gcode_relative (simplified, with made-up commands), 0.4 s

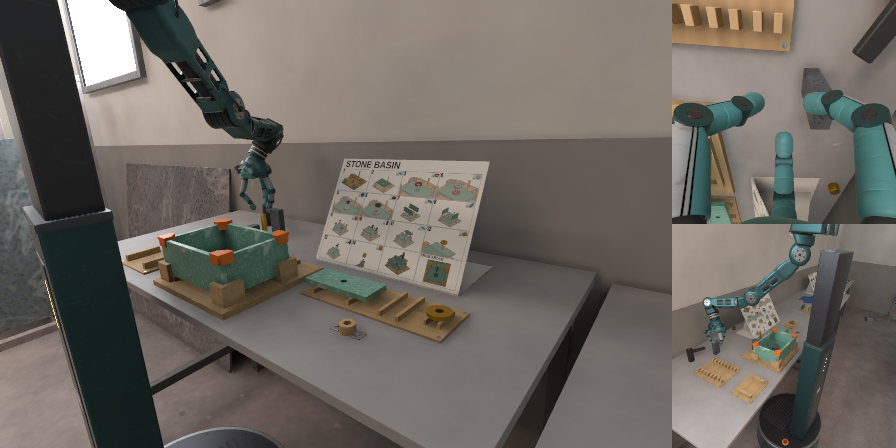R 448 266 120, 4 -5 -100, 94 -32 5, 41, tips 0 -29 153, 25 14 152, -25 14 153. Base. Camera -208 -868 383, 63 73 -26, 74 -66 -7

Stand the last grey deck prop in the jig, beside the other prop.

G91 G1 X23.2 Y1.1 Z8.5 A-0.3 B-1.7 C-30.4 S41.2
